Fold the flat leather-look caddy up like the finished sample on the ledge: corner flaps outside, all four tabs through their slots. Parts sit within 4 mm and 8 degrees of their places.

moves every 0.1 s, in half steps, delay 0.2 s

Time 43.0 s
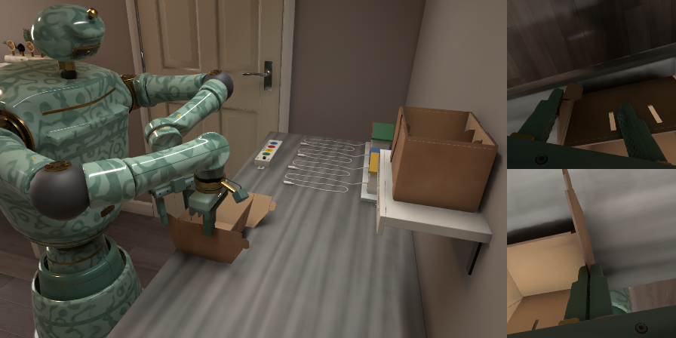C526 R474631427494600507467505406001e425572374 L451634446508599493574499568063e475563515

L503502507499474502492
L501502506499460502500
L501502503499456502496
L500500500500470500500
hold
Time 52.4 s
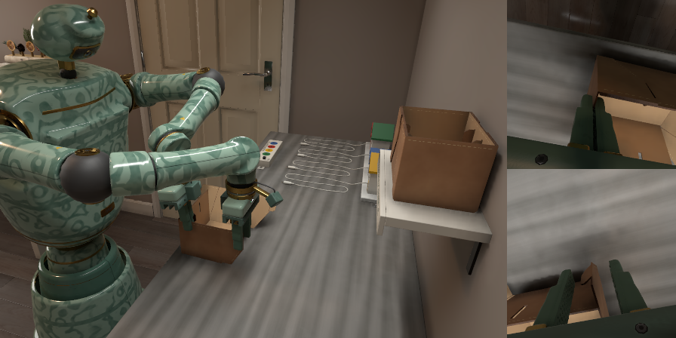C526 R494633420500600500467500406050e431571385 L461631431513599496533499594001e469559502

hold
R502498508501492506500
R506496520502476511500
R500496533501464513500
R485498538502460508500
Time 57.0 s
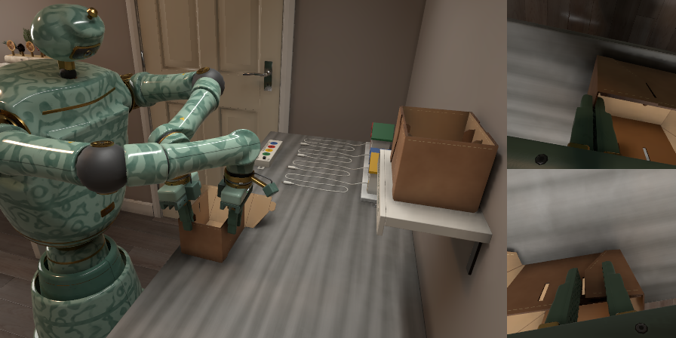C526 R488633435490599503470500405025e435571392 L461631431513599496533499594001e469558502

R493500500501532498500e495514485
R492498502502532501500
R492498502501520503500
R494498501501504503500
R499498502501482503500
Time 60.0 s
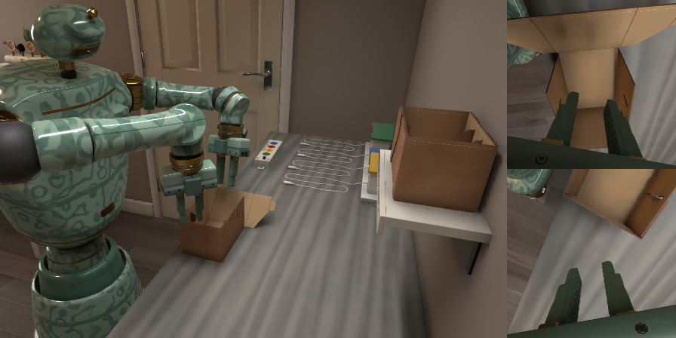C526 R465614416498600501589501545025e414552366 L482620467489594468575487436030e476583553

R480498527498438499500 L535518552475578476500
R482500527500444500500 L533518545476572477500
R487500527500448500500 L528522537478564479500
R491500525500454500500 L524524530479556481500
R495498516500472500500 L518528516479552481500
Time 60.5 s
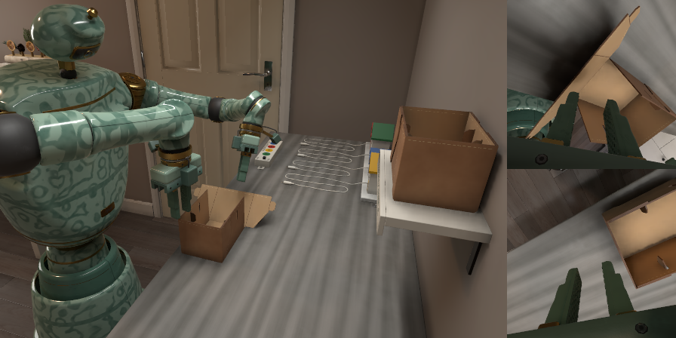C526 R459614423500600500545500589025e414549367 L492625482478588457505457410030e468597565

L509530504480546482500
L502520497489528488500
hold
R497498501
hold
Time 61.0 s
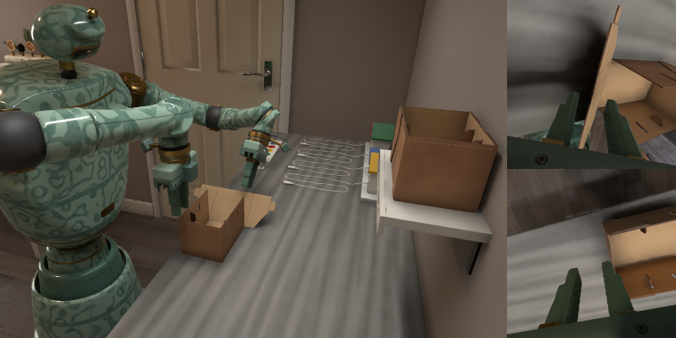C526 R458614425500600500533500594025e415549368 L495631484474584453472447420030e466603564

R496500502500500500490 L498500499
R487500508 L497512491
R478500519 L491524480500498500500
R477500528 L490528479
R479500536 L492528483
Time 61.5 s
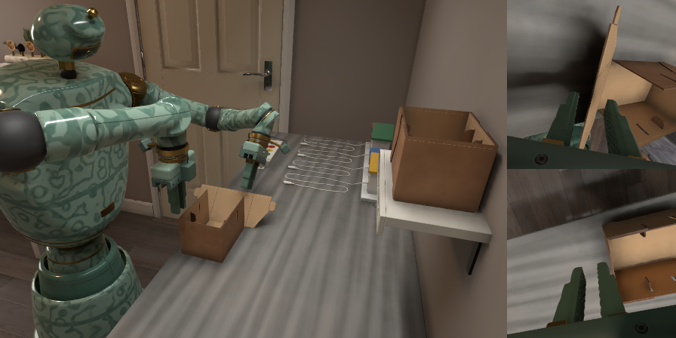C526 R456614426500600500533500594015e415549368 L495633482474585453472447420030e466604564

R482500543 L493520488
R484500550500498500500 L494510491
R487500556 L494496487
R490502563 L491486480
R492504567 L490480479
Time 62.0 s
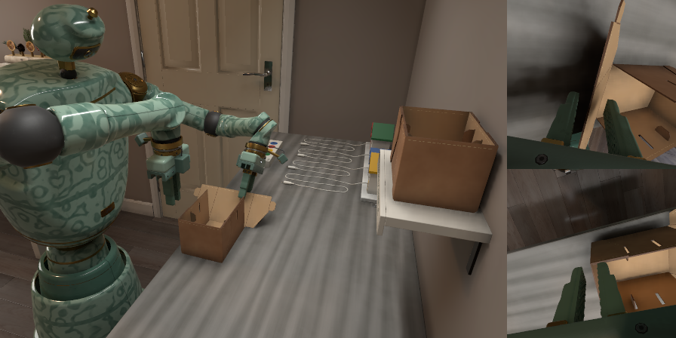C526 R451614438500600500533500595015e420548374 L493638478475585453473447420030e465608561

R496504569e537508550 L492480483500500500470
R497502570e535512552 L495486490
R497504570 L497494493503500499500
R500506567501498498500 L497496491515500495500
R502508563 L494492484527500491500
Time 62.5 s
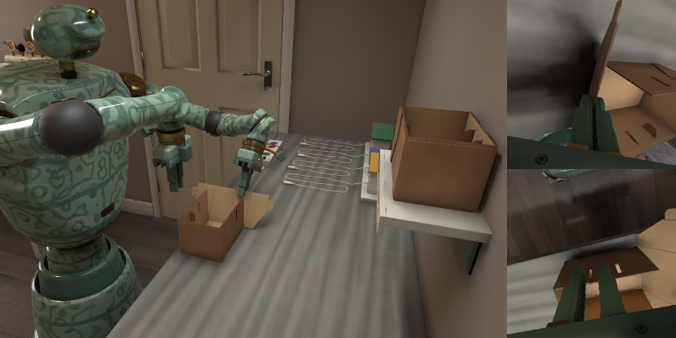C526 R450615456499600500533501595015e429550388 L491634474475585453472448419001e467606558

R501508558 L491490477535500487500
R501508553 L491492477536500488500
R503508547 L490494475536500488500
R504510541 L490496475536500488500
R504514534 L490498475536500488500
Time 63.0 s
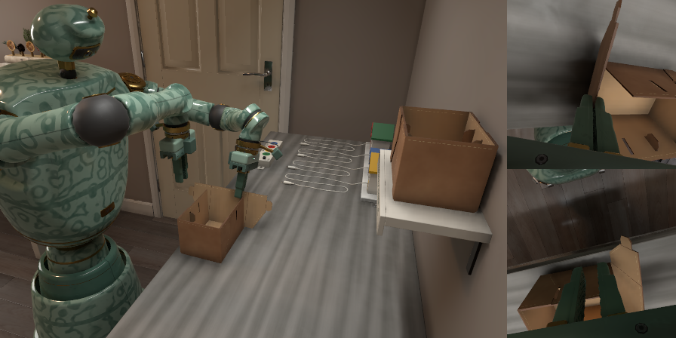C526 R451618471500600500532500595015e435552402 L489631468484597480468475408001e474595546

R502518525 L491502477534500489500
R500512514 L494502487522500493500
L498504496
hold
hold
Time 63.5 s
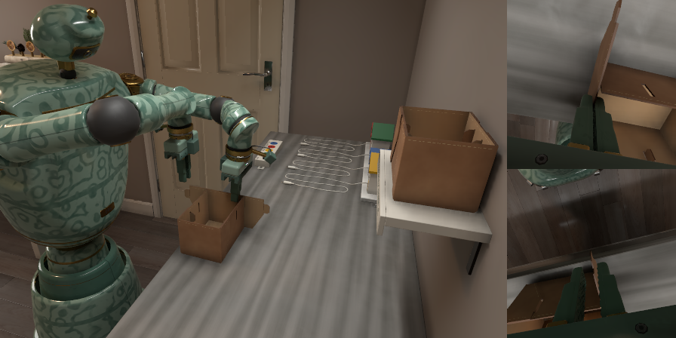C526 R451621477500600500532500595015e437554407 L488631464492600502467500406001e477586533

R500500500
hold
hold
R500500500
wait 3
Re496480507
R500500500e492466512
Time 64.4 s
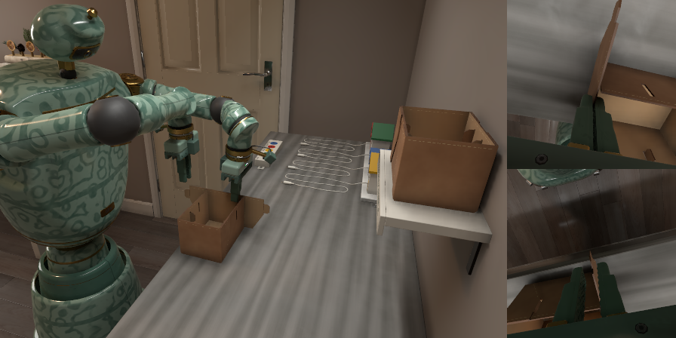C526 R451621477500600500532500595015e437554407 L488631464492600502467499406001e477586533

R501512498500498500500e493472510
R501532496e501500506
R502546497500484500500e505514503
R504548498500466500500e507520504
R504534498500436500500e505516503
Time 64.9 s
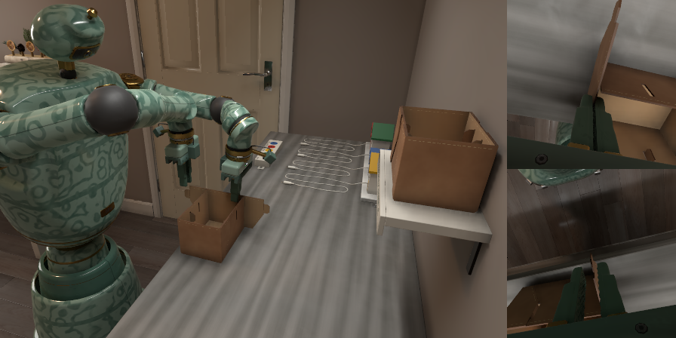C526 R451626476500600500530500595015e436550409 L488631464492600502467499406001e477586533

R502518494500406500500
R503506492497390501500
R505500489497388501500
R507498490500402500500
R504498491498424499497e493476500
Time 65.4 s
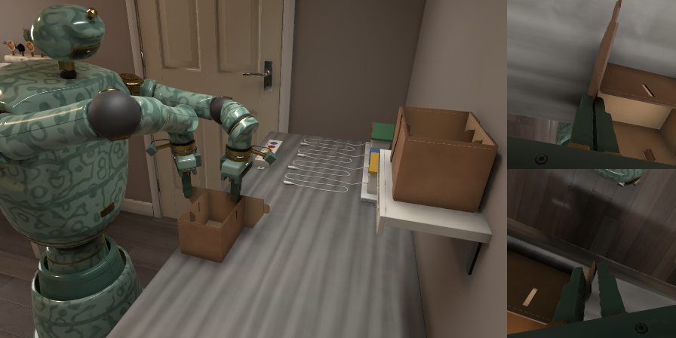C526 R452632475500600500448500586015e436551409 L488631464492600502467499406001e477586533

R502498494499454497500e491466511
hold
R492502502500520500500
R479510503499558502505
R466520509502588501500
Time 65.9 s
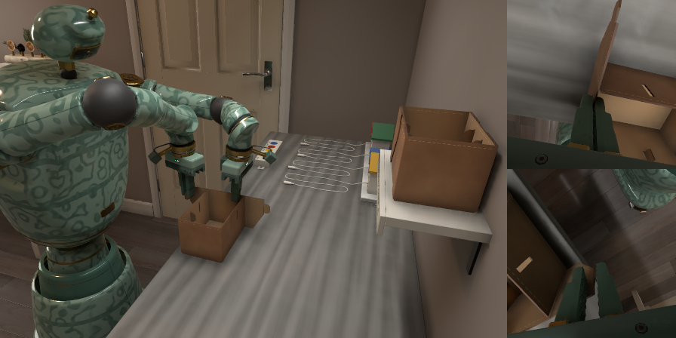C526 R452632474501600500424500565012e435547410 L488631464492600502467499406001e477586533

R458528513503604499500
R467534524501612498500
R491534535501612498500
R511524531503580499500
R517508511502534501500
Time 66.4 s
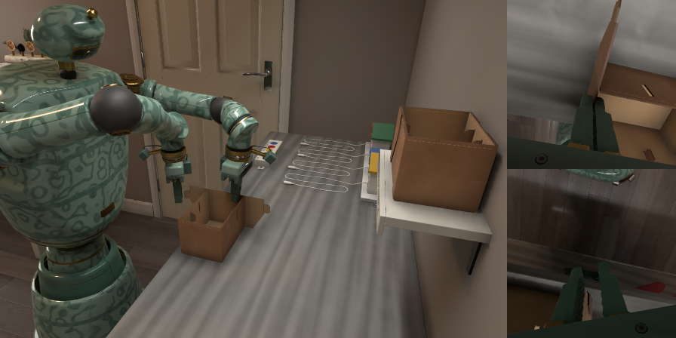C526 R445639477500600499495501600018e437550412 L488631464492600502467499406001e477586533

R512500493500498500500
R505500482500478500500
R506500480500472500500
R511498483500476500500
R517498489500502500500
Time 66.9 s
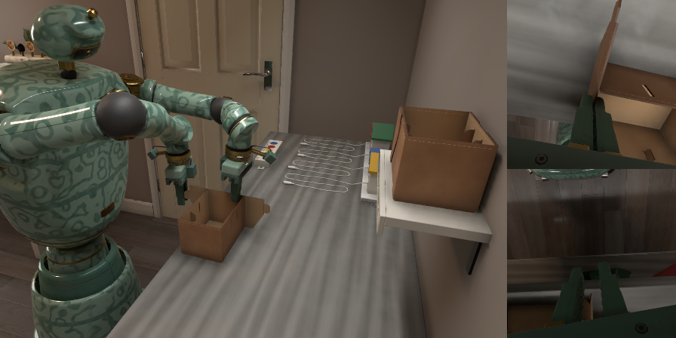C526 R448641477500600500508500600018e438554413 L488631464492600502467499406001e477586533

R522498495500536500500
R520500499500546500500
R517500499501534498500
R511500498501516498500
R509498497500506500482
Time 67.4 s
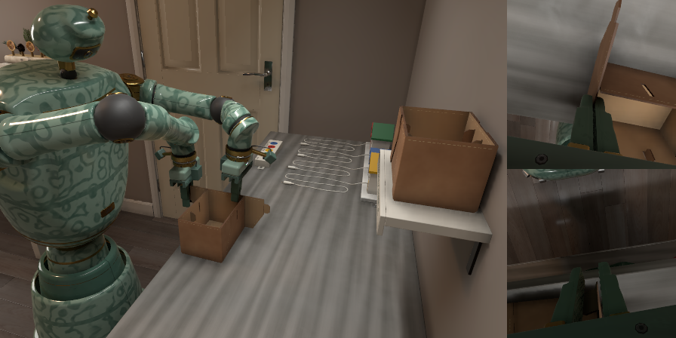C526 R452641476500600500526500596018e438554412 L488631464492600502467499406001e477586533

hold
hold
hold
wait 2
R500500500500500500540
R500500500500500500540
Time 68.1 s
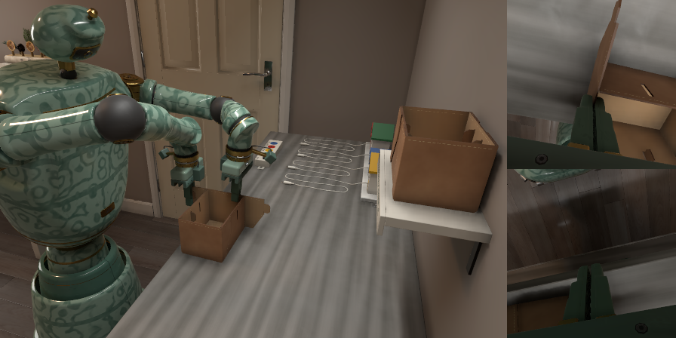C526 R454641476500600500531500595002e438555412 L488631464492600502467500406001e477586533

R500500500500498500540
R498500499500498500531
hold
hold
R500488493499498494500
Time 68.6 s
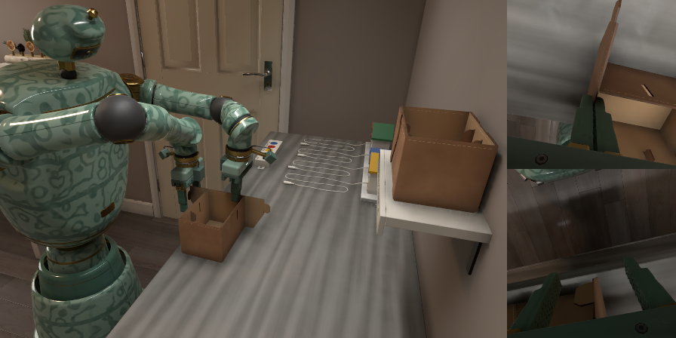C526 R454641475500600500530500595071e438555412 L488631464492600502467500406001e477586533

R504460464497490486500
R506442444496482481500
R503460454496478488497 L499504502496500502500
R502486475498480496500
R503500485497484501490
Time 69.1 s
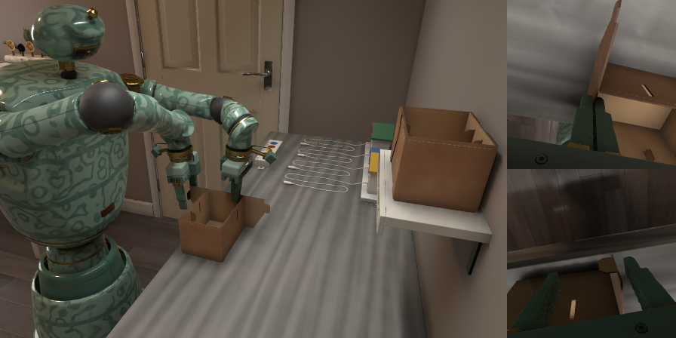C526 R455632467510599499520499598069e434546405 L488631464492600502467499406001e477587533

R504500483498488499482 L499504502499500502500
R505500484500496500500
R507500486500502500493
R509500489500506500500
R509500489
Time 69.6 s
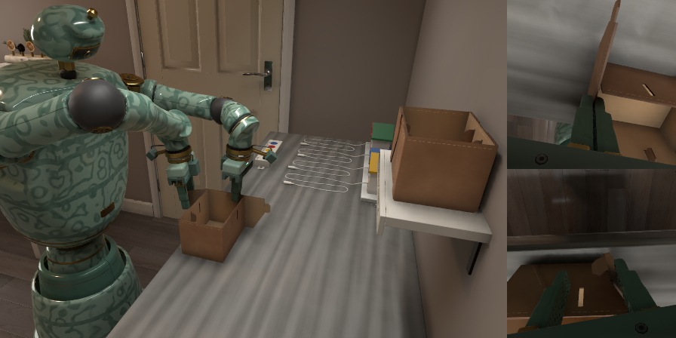C526 R456632463510599499512500599044e433545401 L488631464491600500468497405001e477587534

hold
hold
R502500501498502499497
hold
hold
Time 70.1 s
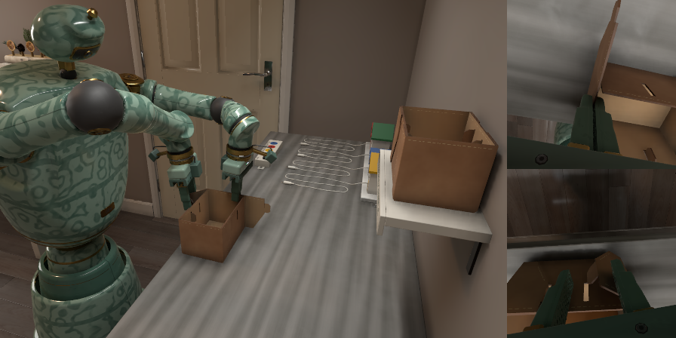C526 R457632462510599499514500599041e432545401 L488631464491600500468497405001e477587534

hold
R500502500500500500484
L498504499502500501500
R502502501
R506502502
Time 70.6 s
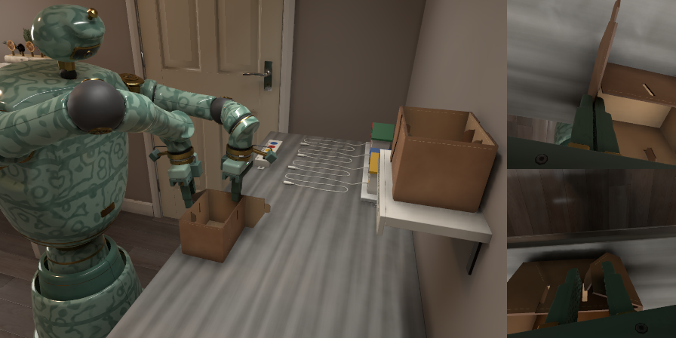C526 R457633462511599498514500599025e433545401 L488631464491600500468497405001e477587534

R507500500500494500500
R508500498500488500500
R508498495500490500500
R507498497
R506500499500506500500
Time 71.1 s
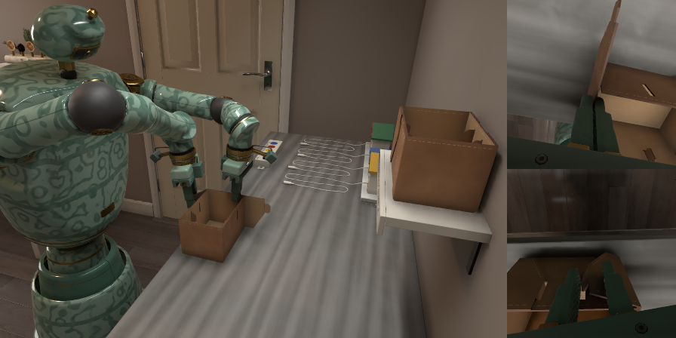C526 R459633462510599499508500600025e433546401 L488631464491600501468498405001e477587533

R504500501500516500500
R503500499500522500500 L497504498503502499500
R503500499501522498500
R500498500501514498500
R500498500500506500500
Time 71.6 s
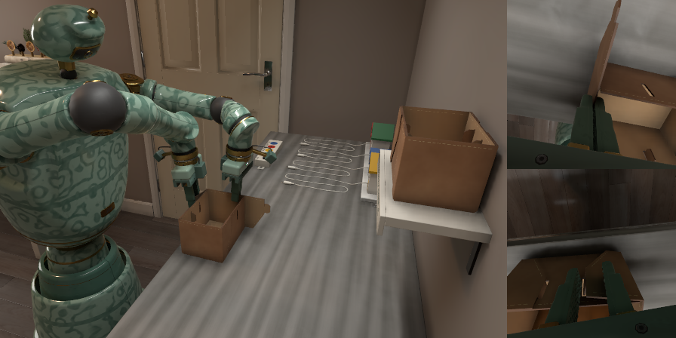C526 R460633462510600498520500598025e433546401 L488631464492600502467499405001e477587533

hold
hold
R499500497500508500500 L498504499502500501500
R501500496500516500500
R503500495501524498500
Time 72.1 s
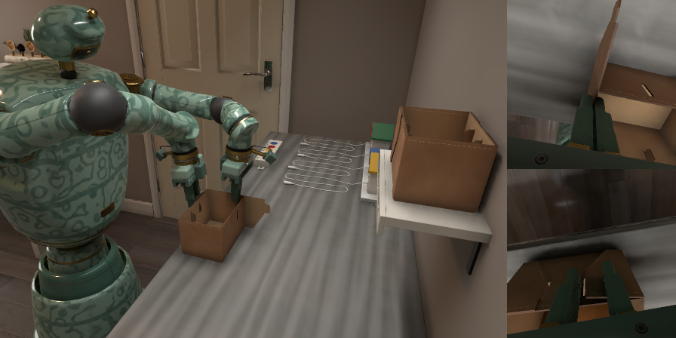C526 R460633462510600497526500597025e433546401 L488631464492600503468500405001e477586532

R504498498499530497500 L497504501
R504498501498532499500
R506498502500530500500
R504500501501520498500
R503500499501504498500
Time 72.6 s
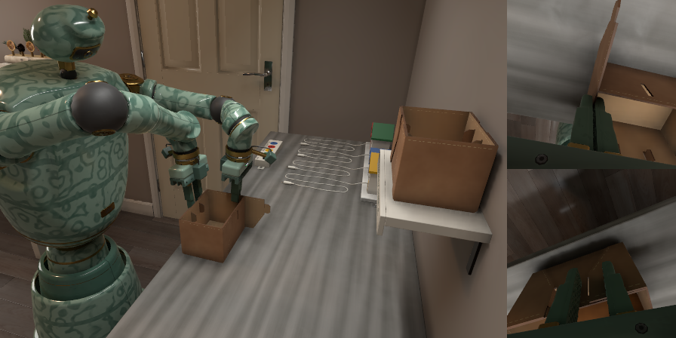C526 R460633461509599495547501588025e433547402 L488631464492600503468501405001e477586532

R498500499498482499500
R493496500498464499500 L494504501500502500529
R490484501500470500500
R492468502
R494454501
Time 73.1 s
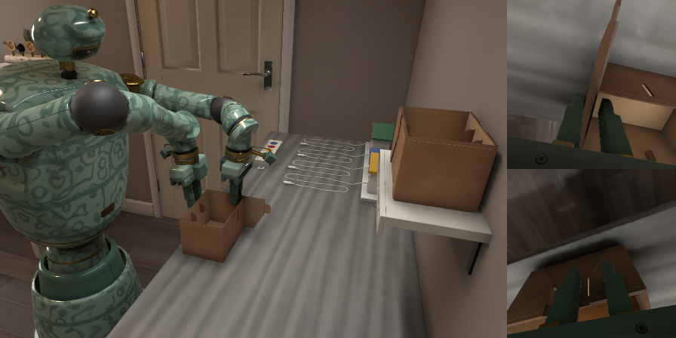C526 R459632461510599496536500593025e433546401 L488631464493600503467501405030e477586532

R498450503500500500505 L500498500
R506458506 L500492500
R517472511498500499500 L500482500
R528484519498498499500 L501466498
R538490522499496497500 L507456497500500500485
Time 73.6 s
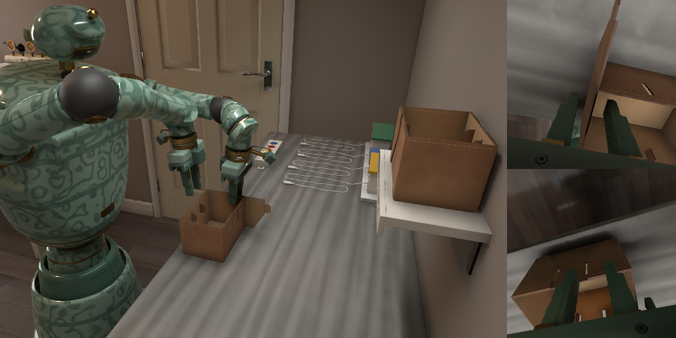C526 R461621462510599496536500593030e430540402 L488630464492600503467501406030e477585532

R541496525498496496500 L523462491498500499500
R541502525498498496500 L543474485498500496500
R535508520499498497500 L566486479497500493500
R525510514 L580492473497498491500
R513506506499498497500 L574496474497498491500
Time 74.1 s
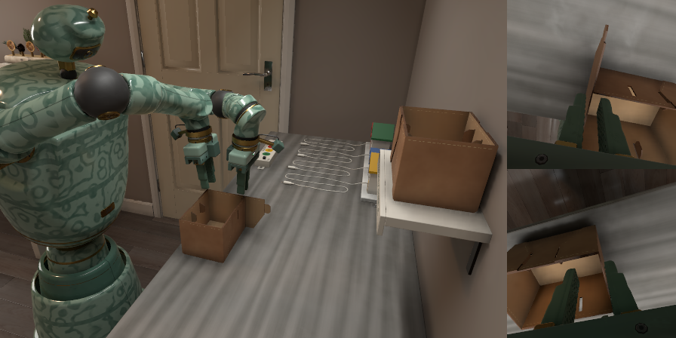C526 R470621468512599495533501594030e433541409 L495622461494600502467500406015e478580529

R505502503 L560498482498500492500
L535500490
hold
hold
L499498502499500497500
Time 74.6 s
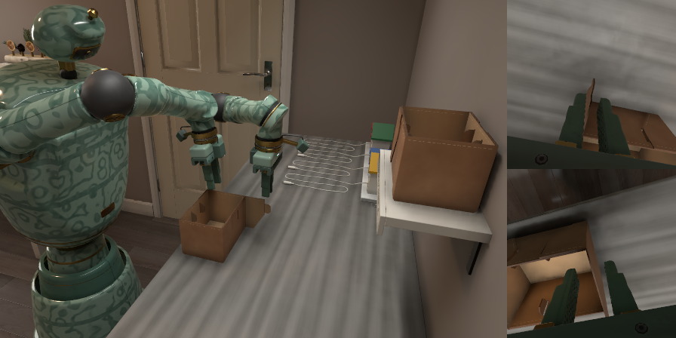C526 R473622469513599495532501595030e434543412 L510622456499600501468500405015e476580518

hold
hold
L500500500
hold
R497498501
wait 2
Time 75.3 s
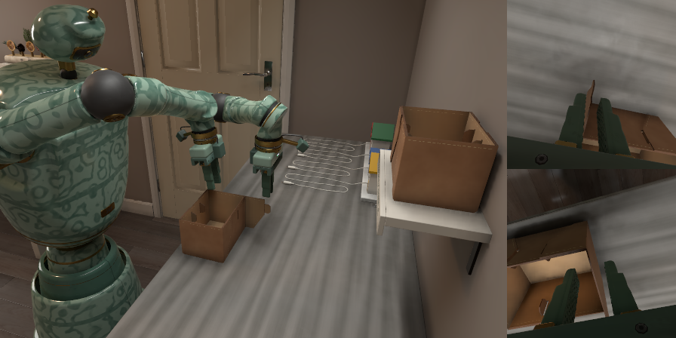C526 R473622469513599495532501595030e434543412 L510622456500600501468501405015e476580519

R498498499
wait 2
R499514502500498500500
R501528503
R502534501500498500500
R503530499 L498502499
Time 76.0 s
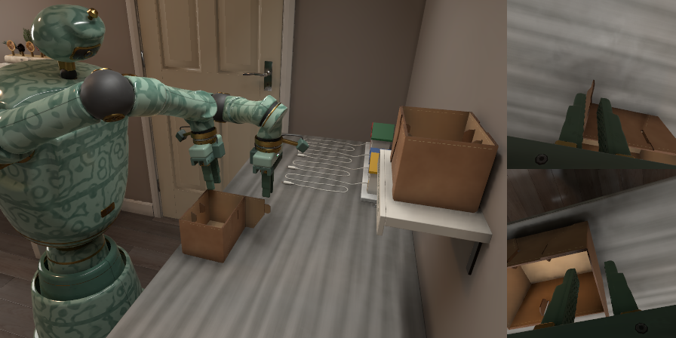C526 R473624470513599495532501595030e435545412 L510622456500600501468501405015e476580519

R503522499 L498520499
R503514499 L498538499500504500500
R500506500 L497548501500520500500
R499502502500500500470 L494546501500542500500
L493530500500574500500
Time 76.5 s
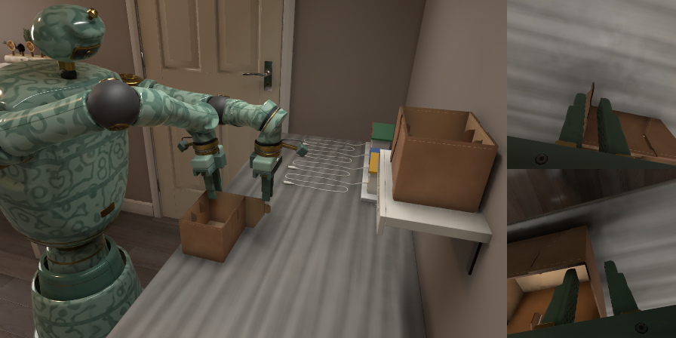C526 R474630469513599495531501595030e436548412 L510627456500600501465500406015e476584519

L492514497500600500500
L492504495500612500500
L489500495500614500500
L487500494500606500500
L487500494500590500500
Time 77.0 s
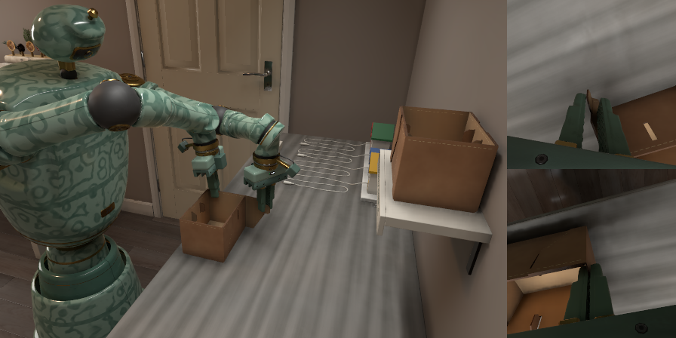C526 R473630470513599495531501595001e436548413 L508633456500600500414500449015e474591518

L492500497502554501500
L498500499500512500500
L512504496500456500500
L525512490500412500503
L537520484500388500500
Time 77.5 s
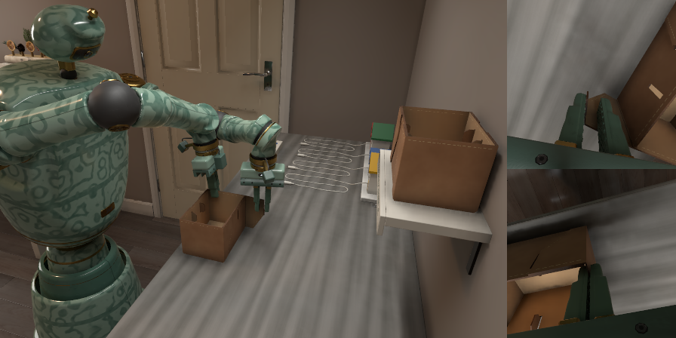C526 R473630470513599495531500595001e436548412 L507633454500600500400500505015e473593516

L542528487500386500500
L535532509499386497500
L522530529499394497500
L504520531499432497500
L490506515
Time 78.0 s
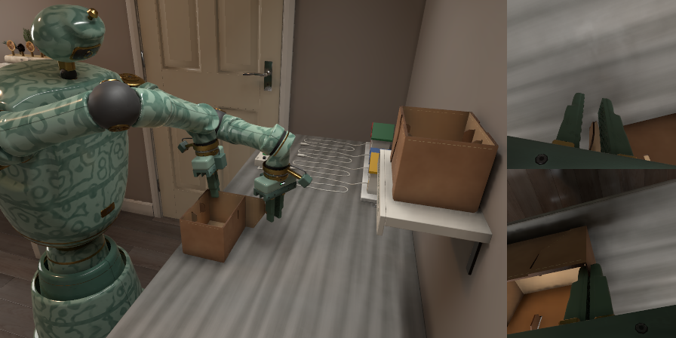C526 R473630469513599495531500595001e436548413 L516640454500600501440500420018e472591512

L485500497500510500500
L484498487500526500500
L482498488500528500500
L479498496500518500500
L480498506500488500500
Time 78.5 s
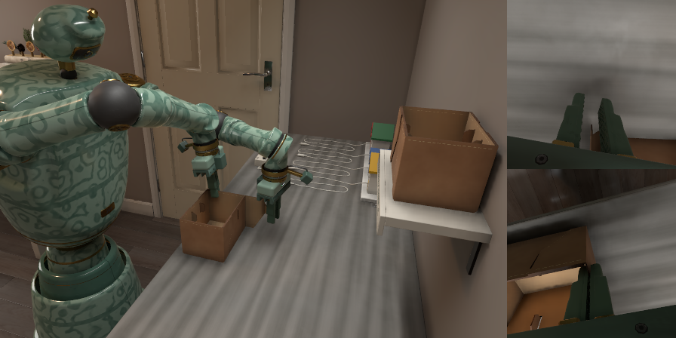C526 R473630470513599495531500595001e436548413 L513642455500600500447500415018e472594514

L481498511500460500500
L481498511499456502500
L485500509499470502500
L488500504
L492500502500496500482
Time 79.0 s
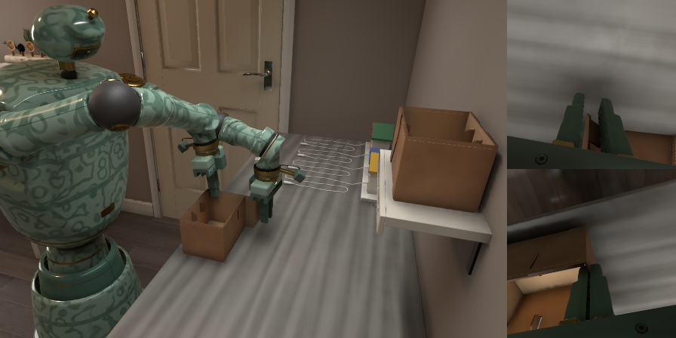C526 R473630470513599495531500595001e436548413 L509641456500600500462500407018e473595519

hold
hold
hold
hold
hold
L500498500503502499540
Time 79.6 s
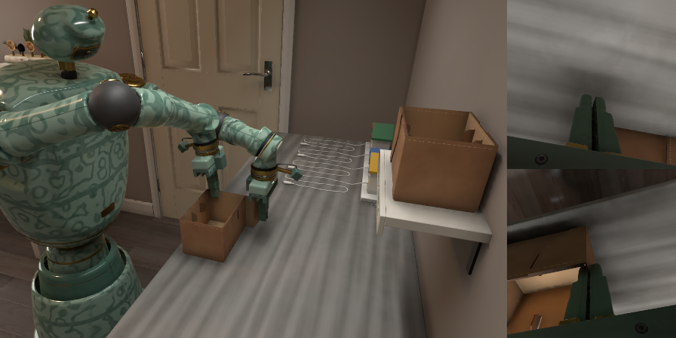C526 R473630470513599496531500595001e436548412 L507642457500600500468500405003e474595520

L500498500503502499540
L500498500500500500540
L497498501500500500536
L497498501500500500500
hold
L487482487501506506500
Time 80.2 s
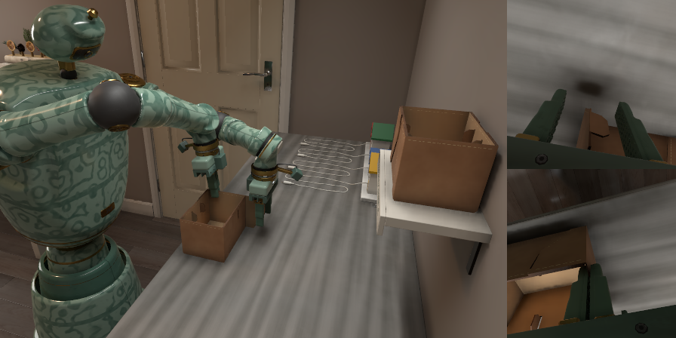C526 R474630470513599495531500595001e436548413 L507642457500600500467500406071e474595520

L466452464506514516500
L462444456508522517496
L473468468505524510500
L484492485502520504487
L487500491500516500500
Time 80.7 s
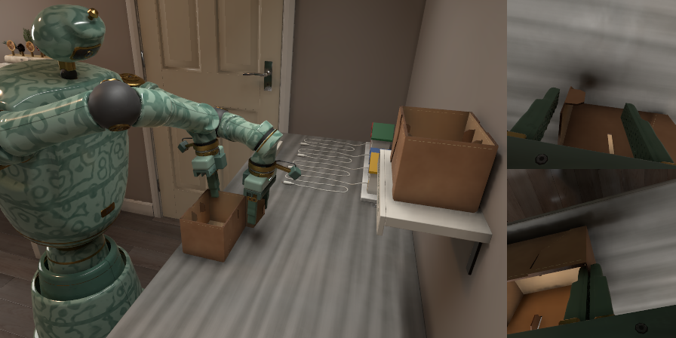C526 R473630470513599495531501595001e436548413 L502634451492600504459500409070e473589512

L485498490500510500491
L484500492
L484500495500498500493
L485500497500494500500
L488498500
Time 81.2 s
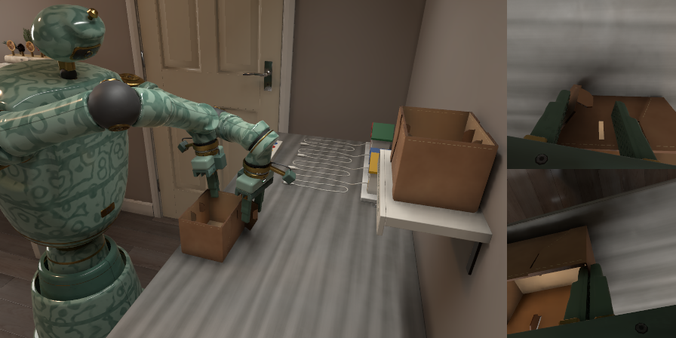C526 R473630470513599495532501595001e436548413 L498633448491599506448501415041e472589509

hold
hold
hold
L497500501500498500497
hold
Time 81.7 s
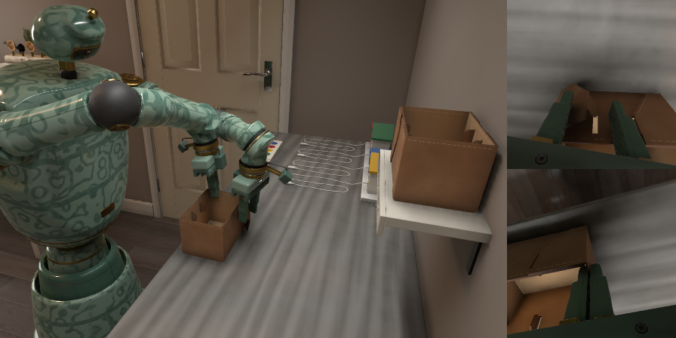C526 R473630470513599495531501595001e436548413 L497633448491599506450501413041e472589510

hold
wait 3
L501498503499494502486
L503496507499490502500
L502496508500492500500
L496498507
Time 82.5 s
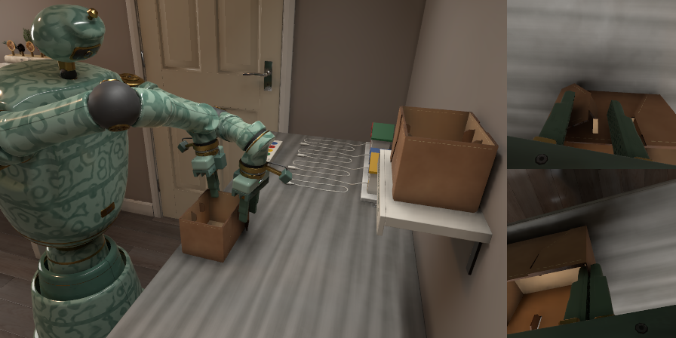C526 R473630470513599495531501595001e436548413 L497633448490599505454500411025e473589511

L492500505500506500500
L491500503500514500500
L492498502500514500500
L492498502
L493498503500494500500
